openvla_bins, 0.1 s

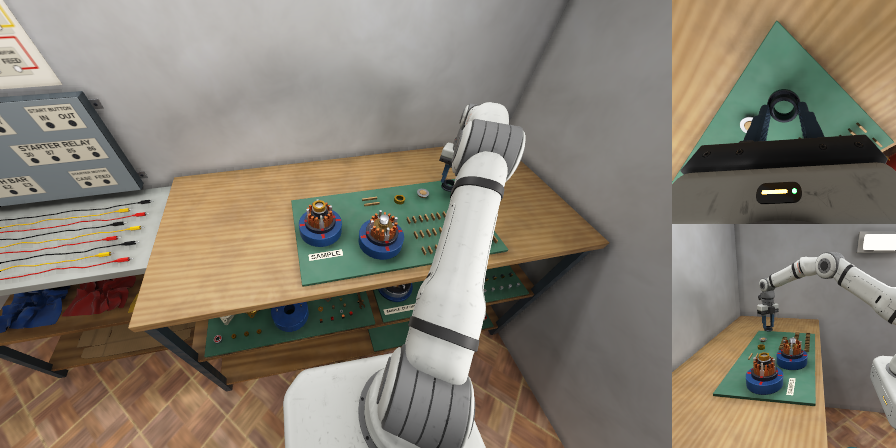R 391 -146 946, 0 67 74, 83 41 -37, 39. Base. Camera 680, 0 -67 -74

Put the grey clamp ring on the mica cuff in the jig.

115 129 114 128 128 128 0 128 128 128
